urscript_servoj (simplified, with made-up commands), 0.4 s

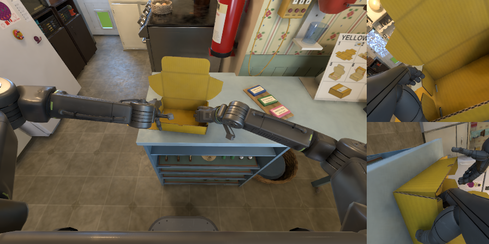R joints 53 45 -72 111 42 -45 -30, 552 -91 838, 63 -13 -76, 9 99 -9, 27, tips 12 20 104, 18 61 106, 4 57 105, -11 54 102, -23 55 92. L joints 93 39 -115 118 30 -68 110, 537 99 866, 15 -12 -98, -98 -11 -14, 81, tips 13 22 97, 18 -98 98, 3 -100 99, -10 -100 96, -23 -96 80. Torso joints 681. Base. Head 0 52. Camera 148 1 1343, 60 0 -80, 0 -100 0
right: servoj([0.9303, 0.7928, -1.2571, 1.9393, 0.7265, -0.7907, -0.5289])
right: rq_move(170)
right: set_thumb([0.012, 0.020, 0.104])
right: set_index([0.018, 0.061, 0.106])
right: set_middle([0.004, 0.057, 0.105])
right: set_ring([-0.011, 0.054, 0.102])
right: set_little([-0.023, 0.055, 0.092])
left: servoj([1.6199, 0.6794, -2.0084, 2.0679, 0.5257, -1.1784, 1.9112])
left: rq_move(0)
left: set_thumb([0.013, 0.022, 0.097])
left: set_index([0.018, -0.098, 0.098])
left: set_middle([0.003, -0.100, 0.099])
left: set_ring([-0.010, -0.100, 0.096])
left: set_little([-0.023, -0.096, 0.080])
set_torso([0.681])
set_base([0.000, 0.000, 0.0000])
set_head([0.0017, 0.9086])

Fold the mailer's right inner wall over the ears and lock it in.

right: servoj([0.8916, 0.7778, -1.2331, 1.9420, 0.6414, -0.8040, -0.4488])
right: rq_move(179)
right: set_thumb([0.012, 0.021, 0.104])
right: set_index([0.018, 0.058, 0.105])
left: set_thumb([0.013, 0.021, 0.097])
left: set_index([0.018, -0.099, 0.098])
left: set_little([-0.024, -0.098, 0.079])
